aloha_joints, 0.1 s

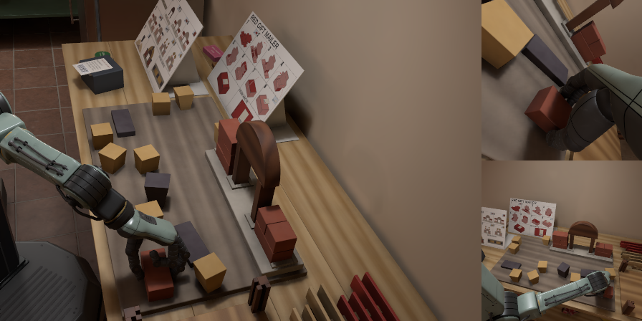R joints 11 2 94 22 -61 -66, 596 -36 49, 23 -25 -94, 73 68 0, 52, tips 19 20 149, 31 91 150, 8 91 150, -13 49 79. Torso joints 765. Base. Camera 941 -586 926, -25 73 -64, 90 41 12
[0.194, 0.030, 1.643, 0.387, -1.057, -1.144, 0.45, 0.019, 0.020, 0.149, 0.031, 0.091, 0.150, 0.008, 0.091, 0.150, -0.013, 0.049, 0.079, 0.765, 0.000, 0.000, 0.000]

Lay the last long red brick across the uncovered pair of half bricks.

[0.194, 0.031, 1.643, 0.387, -1.058, -1.144, 0.31, 0.020, 0.035, 0.147, 0.030, 0.084, 0.149, 0.008, 0.084, 0.148, -0.013, 0.049, 0.076, 0.765, 0.000, 0.000, 0.000]
